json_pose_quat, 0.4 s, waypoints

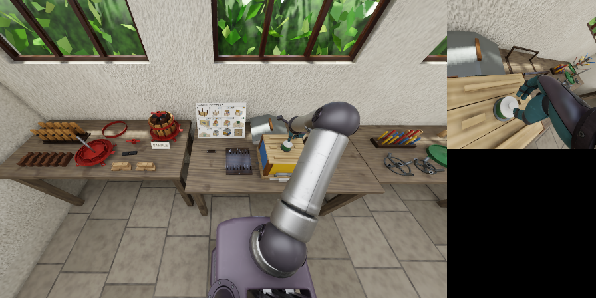R 652 -278 1054, 1 0 -100, 70 -71 1, 26, tips 15 26 125, 24 67 125, 6 67 125, -10 40 66, -21 39 59. Base. Head 0 52. Camera 15 151 1761, 62 0 -79, 0 -100 0
{"arm": {"position": [0.652, -0.278, 1.054], "rotation": [0.001, 0.925, 0.379, 0.004], "gripper": 0.026, "thumb": [0.015, 0.026, 0.125], "index": [0.024, 0.067, 0.125], "middle": [0.006, 0.067, 0.125], "ring": [-0.010, 0.040, 0.066], "little": [-0.021, 0.039, 0.059]}, "base": [0.000, 0.000, 0.000], "head": [0.000, 0.908]}

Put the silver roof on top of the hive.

{"arm": {"position": [0.653, -0.278, 1.053], "middle": [0.006, 0.068, 0.125], "little": [-0.021, 0.039, 0.058]}, "base": [0.063, 0.015, 0.000]}
